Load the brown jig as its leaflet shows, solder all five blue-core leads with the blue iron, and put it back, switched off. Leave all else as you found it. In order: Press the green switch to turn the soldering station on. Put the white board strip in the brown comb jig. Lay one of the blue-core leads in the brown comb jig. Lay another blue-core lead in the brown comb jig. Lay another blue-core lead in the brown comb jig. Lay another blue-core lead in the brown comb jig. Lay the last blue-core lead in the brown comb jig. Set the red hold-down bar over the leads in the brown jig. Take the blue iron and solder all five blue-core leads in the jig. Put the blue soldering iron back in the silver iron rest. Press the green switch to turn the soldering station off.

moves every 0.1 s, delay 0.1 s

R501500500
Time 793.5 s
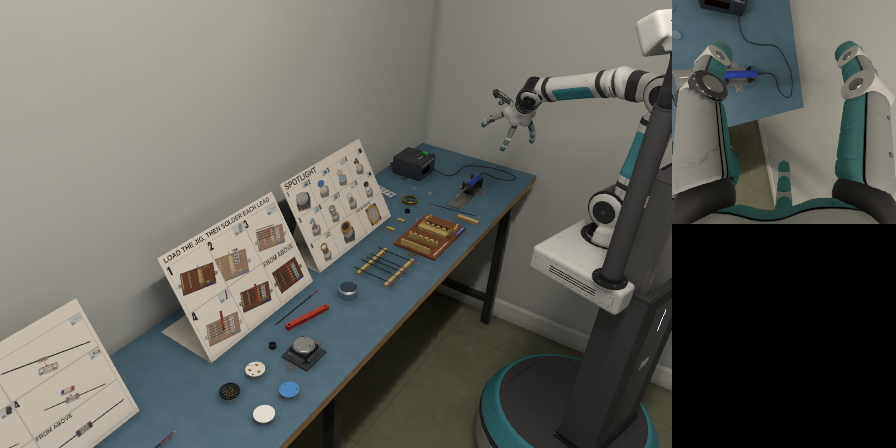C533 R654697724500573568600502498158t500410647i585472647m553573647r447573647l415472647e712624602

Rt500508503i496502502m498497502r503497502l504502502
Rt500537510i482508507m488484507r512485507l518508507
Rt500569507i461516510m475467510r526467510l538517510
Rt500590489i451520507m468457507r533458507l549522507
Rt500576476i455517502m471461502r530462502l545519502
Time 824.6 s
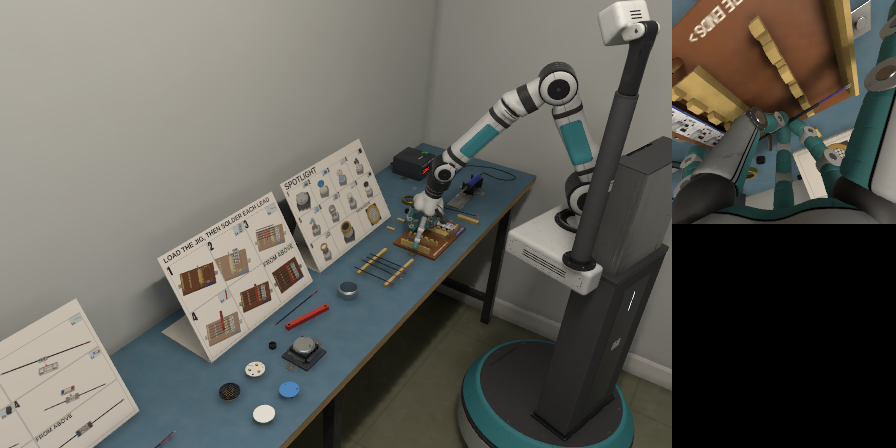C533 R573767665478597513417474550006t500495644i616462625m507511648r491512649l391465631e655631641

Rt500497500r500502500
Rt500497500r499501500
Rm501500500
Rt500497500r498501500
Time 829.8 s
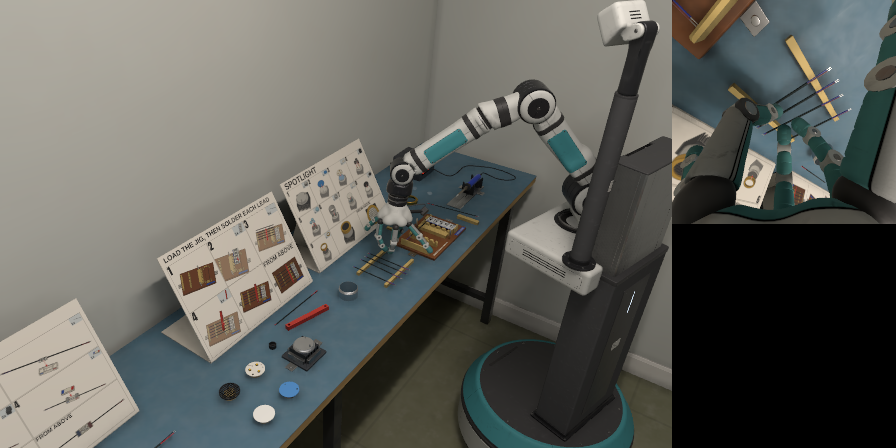C533 R546758624491599489442486419016t500484646i616462625m510514648r492512647l391465631e638641632

hold
hold
Rm499499499r501499500
hold
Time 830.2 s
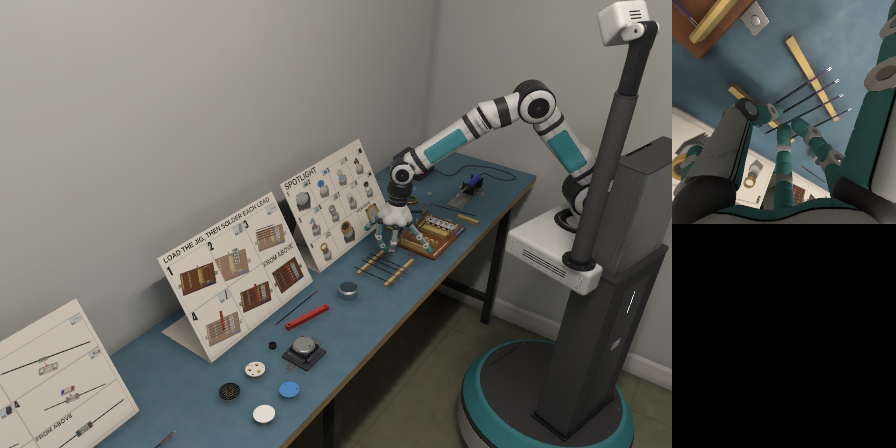C533 R546758624491599489442486419015t500484646i616462625m510514647r492511647l391465631e638641632

hold
R501510500
R500521500499500500500
R500524500
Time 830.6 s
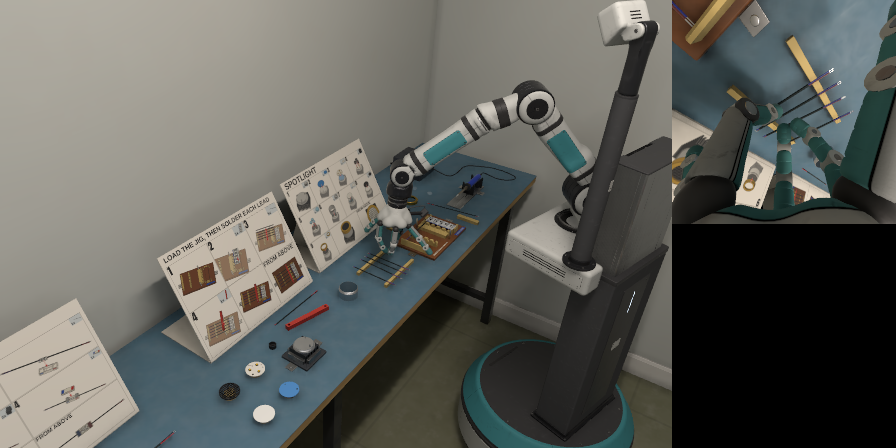C533 R545763624492599488442486420014t500484646i616462625m509513646r493510647l391465631e635643632

R501520501
R502514500
R501509500
R501505500500501500500
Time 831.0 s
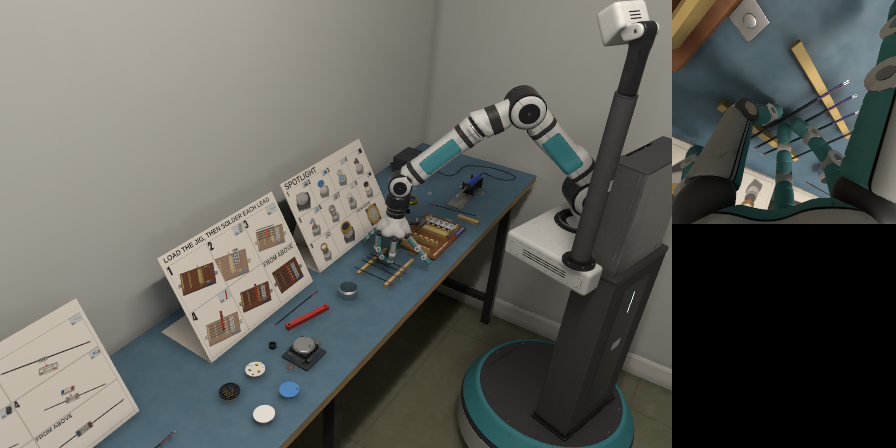C533 R545770624492599488442485420014t500484646i616462625m509513646r493510647l391465631e632646632

hold
hold
hold
Rt500503500m499499500r501499500
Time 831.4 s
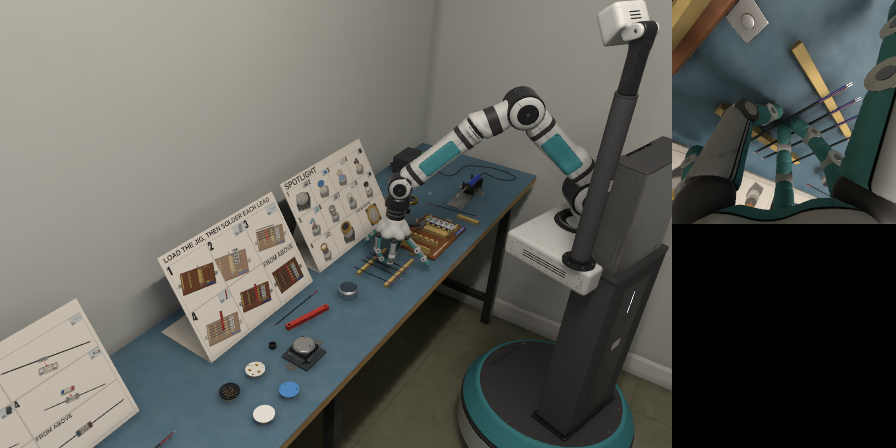C533 R545770624492599488442485420014t500484646i616462625m509513646r493510647l391465631e632646632

hold
Rm499499500
Rt500503500m499499500r501499500
Rm499499500
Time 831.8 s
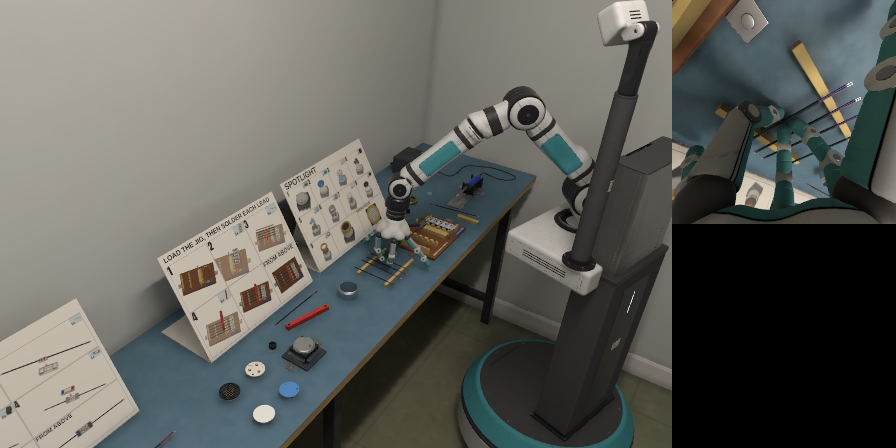C533 R545770624492599488442485420010t500487646i616462625m509512646r494509647l391465631e632646632

Rt500503500m499499500
Rt500503500m499499500
Rm499499500
Rt500504499
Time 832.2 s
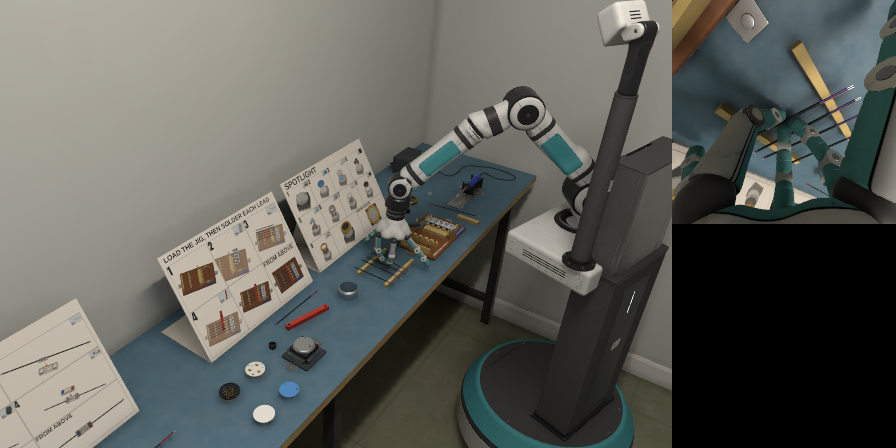C533 R545770624492599488442485420007t500490647i616462625m508511647r494509647l391465631e632646632

Rt500504499m499499500
Rt500504498r501499499
Rt500505498r501498499
R502498499t500506497
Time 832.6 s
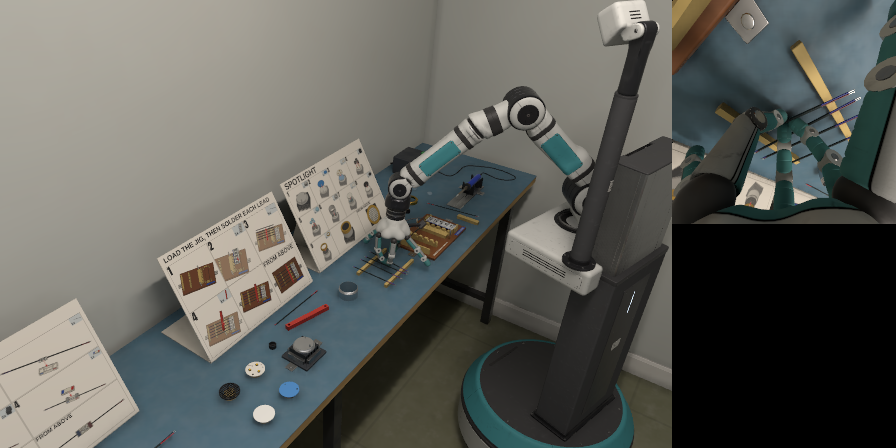C533 R545770624492599488442485420006t500493646i616462625m508512647r494509647l391465631e632646632

R502494499t500506497r501497498
R501490500t500506496m500498500r501496498
R503486502500501500500
R505483505500504501500
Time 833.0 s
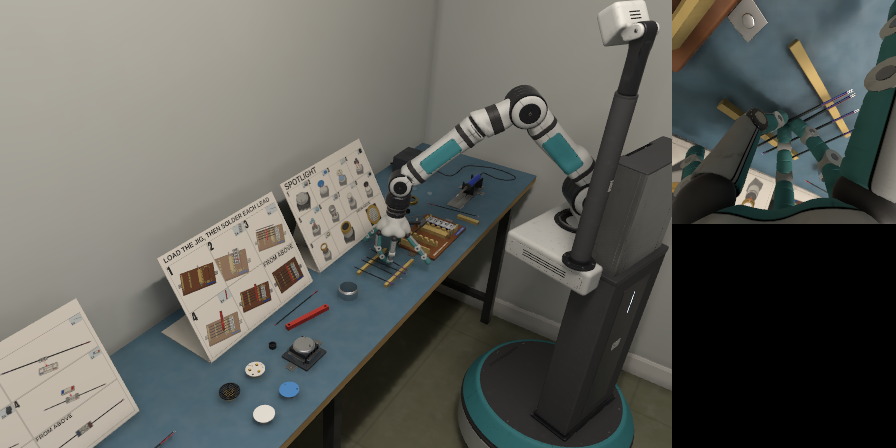C533 R546767625492599488441485421006t500494645i616462625m508512648r493510647l391465631e634644632

R510482510500511501500
R514483514500518501500
R518485519500524502500
R520488522499529503500
